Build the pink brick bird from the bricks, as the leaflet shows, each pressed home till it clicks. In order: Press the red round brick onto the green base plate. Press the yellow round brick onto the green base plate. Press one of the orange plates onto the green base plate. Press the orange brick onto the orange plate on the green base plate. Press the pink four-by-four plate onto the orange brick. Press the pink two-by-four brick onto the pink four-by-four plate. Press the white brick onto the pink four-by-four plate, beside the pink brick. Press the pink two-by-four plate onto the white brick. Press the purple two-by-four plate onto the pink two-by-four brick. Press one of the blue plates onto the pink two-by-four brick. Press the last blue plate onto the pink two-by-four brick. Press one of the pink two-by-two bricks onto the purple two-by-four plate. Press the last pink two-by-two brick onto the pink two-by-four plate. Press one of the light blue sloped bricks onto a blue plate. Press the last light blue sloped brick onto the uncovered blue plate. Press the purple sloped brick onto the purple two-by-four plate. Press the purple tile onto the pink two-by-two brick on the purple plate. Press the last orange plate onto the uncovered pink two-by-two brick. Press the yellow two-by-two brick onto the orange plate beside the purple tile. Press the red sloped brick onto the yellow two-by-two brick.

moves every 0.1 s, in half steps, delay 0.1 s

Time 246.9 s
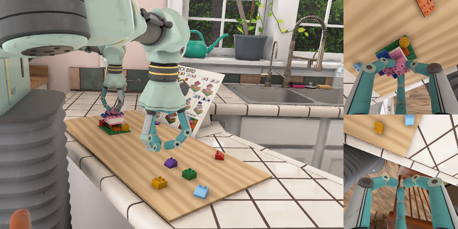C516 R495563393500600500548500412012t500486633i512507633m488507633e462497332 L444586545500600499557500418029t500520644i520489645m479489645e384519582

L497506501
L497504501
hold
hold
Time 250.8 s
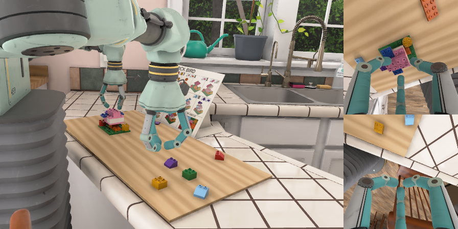C516 R495563393500600500548500412012t500486633i512507633m488507633e462497332 L443580548501600500573500432048t500532647i528484646m472484646e380518583

L470494557500388500500
L472500558500386500500
L473504556500384500500
L473510556500384500500
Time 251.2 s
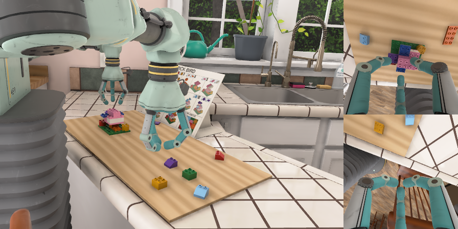C516 R495563393500600500548500412012t500486633i512507633m488507633e462497332 L438579557501600500599499487049t500532647i528484646m472484646e372521583

L470512557500384500500
L470514557500386500500
L472516558500386500500
L473518556500386500500
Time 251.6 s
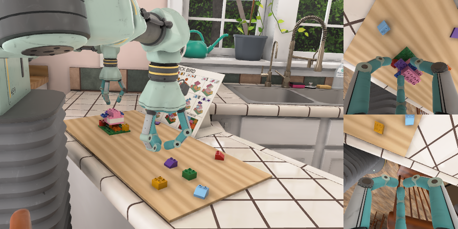C516 R495563393500600500548500412012t500486633i512507633m488507633e462497332 L434582567500600500587500550049t500532647i528484646m472484646e364522583

L473520556500386500500
L471522555500386500500
L471524555500386500500
L473528556500386500500
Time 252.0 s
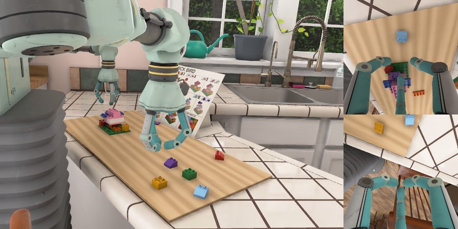C516 R495563393500600500548500412012t500486633i512507633m488507633e462497332 L430585576500600500539500592049t500532647i528484646m472484646e359523583

L474532554500388500500
L474538550500396500500
L477542545500408500500
L482542534502432501500
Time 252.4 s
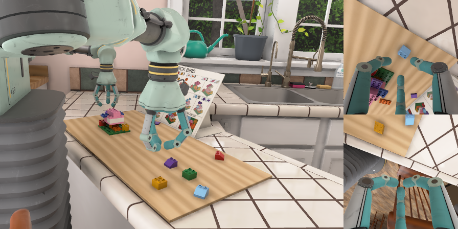C516 R495563394500600500548500412012t500486633i512507633m488507633e462497332 L426591585500600500479500598049t500532647i528484646m472484646e355524582

L488536521502454501500
L492522509
hold
hold
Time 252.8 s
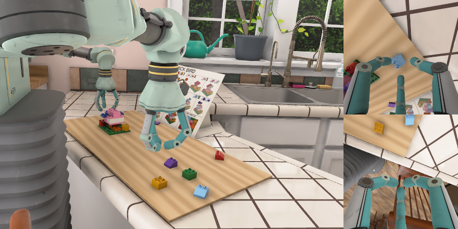C516 R495563394500600500548500412012t500486633i512507633m488507633e462497332 L424597589500600500455500589049t500532647i528484646m472484646e355524582

hold
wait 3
L500504500
L499514502
L499526502
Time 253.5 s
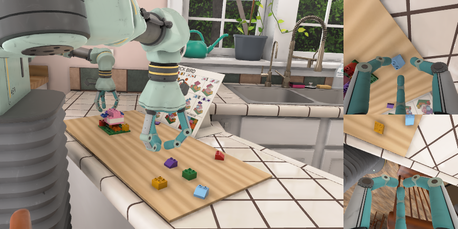C516 R495563394500600500548500412012t500486633i512507633m488507633e462497332 L424598589500600500455500589049t500532647i528484646m472484646e355524582

L500532500
L501530498
L499522497
hold
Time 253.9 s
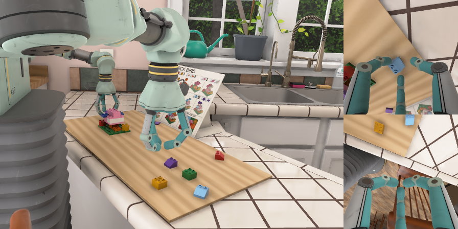C516 R495563394500600500548500412012t500486633i512507633m488507633e462497332 L424603589500600500455500589049t500532647i528484646m472484646e357525582

L497504498
hold
hold
hold
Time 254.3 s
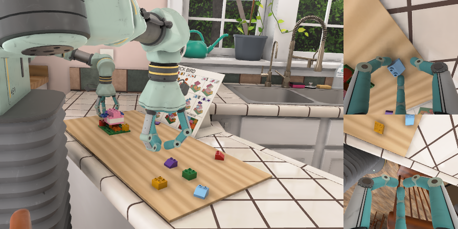C516 R495563394500600500548500412012t500486633i512507633m488507633e462497332 L424604589500600500455500589049t500532647i528484646m472484646e357525582

Lt500496500i497502500m503502500
Lt500488500i490505500m510505500
Lm510505500
L499496497t500496498i494503498m505503498
Lt500493496i488507494m512507494
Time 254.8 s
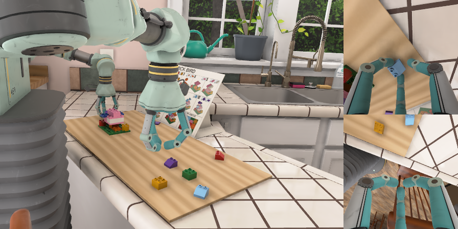C516 R495563394500600500548500412012t500486633i512507633m488507633e462497332 L424604589500600500455500589033t500522647i522488647m478487647e357525582

Lt500488494i481510490m518510490
Lt500488494i480510490m520510490
hold
Lt500497499m520505491
